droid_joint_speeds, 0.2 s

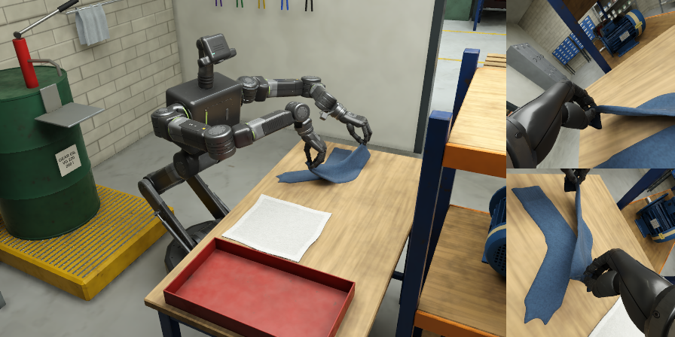R joints 104 7 -83 79 -100 80 -146, 526 85 97, -20 -16 -97, 75 60 -26, 0, tips 19 47 121, 24 59 126, 4 53 124, -12 51 122, -27 52 109. L joints 78 67 -64 115 33 -71 66, 585 355 94, 33 10 -94, -90 -26 -34, 0, tips 16 -47 121, 21 -59 126, 4 -55 124, -12 -51 122, -28 -54 109. Torso joints 177. Base. Camera 1431 -1144 953, -61 62 -50, 73 68 -5

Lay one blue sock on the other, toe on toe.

[-0.09, 0.22, -0.04, 0.45, -0.02, -0.05, -0.02, 1.00, 0.000, 0.000, 0.000, 0.000, 0.000, 0.000, 0.000, 0.000, 0.000, 0.000, 0.000, 0.000, 0.000, 0.000, 0.000, -0.44, 0.30, -0.08, 0.70, -0.90, -0.20, 0.82, 1.00, 0.000, 0.000, 0.000, 0.000, 0.000, 0.000, 0.000, 0.000, 0.000, 0.000, 0.000, 0.000, 0.000, 0.000, 0.000, 0.000, 0.000, 0.000, 0.00]
